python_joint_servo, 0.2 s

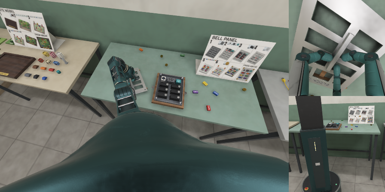R joints -13 46 46 -40 -93 -90, 612 51 863, 0 0 -100, -20 98 0, 27, tips 0 -22 136, 19 11 136, -19 11 137. Torso joints 696. Base. Head -7 62. Camera 94 -7 1571, 47 -5 -88, -12 -99 0
arm.servo_j([-0.230, 0.801, 0.811, -0.702, -1.624, -1.575])
arm.gripper.move(0.027)
arm.move_thumb(0.000, -0.022, 0.136)
arm.move_index(0.019, 0.011, 0.136)
arm.move_middle(-0.019, 0.011, 0.137)
torso.move(0.696)
base.move(0.000, 0.000, 0.000)
head.move(-0.117, 1.083)

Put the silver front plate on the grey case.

arm.servo_j([-0.231, 0.801, 0.810, -0.702, -1.623, -1.575])
arm.gripper.move(0.020)
arm.move_thumb(0.000, -0.019, 0.136)
arm.move_index(0.015, 0.009, 0.136)
arm.move_middle(-0.015, 0.008, 0.137)
